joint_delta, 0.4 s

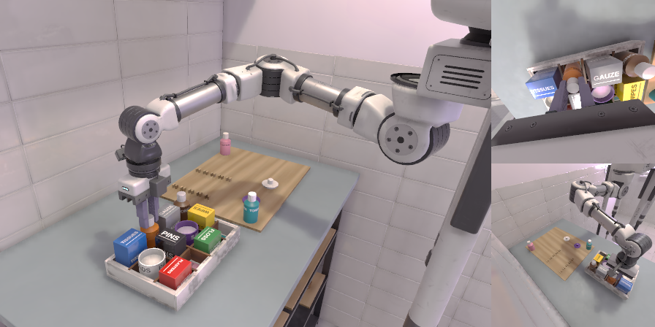R joints 10 99 -100 95 98 -79 74, 671 318 103, 0 0 -100, 16 -99 0, 21. Torso joints 658. Base. Camera 140 711 562, 52 -74 -44, -80 -60 6

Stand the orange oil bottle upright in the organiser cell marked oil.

R500499500500499501500515 B500500500
